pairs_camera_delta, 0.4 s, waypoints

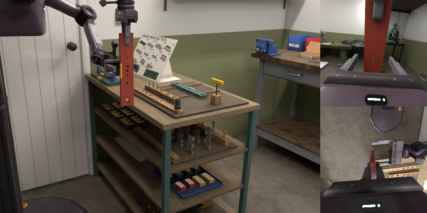R -134 -260 1285, -1 94 33, -45 -30 84, 12. L -140 -157 1329, 46 25 -85, -89 14 -43, 92. Base. Camera 1361, 1 -95 -33

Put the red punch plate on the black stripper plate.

R: position x=-1 y=-5 z=-2 rotation rx=+0.0 ry=+0.1 rz=-0.2 grip=-12 | L: position x=-1 y=+2 z=+1 | base forward=+0 left=+0 turn_left=+0.0
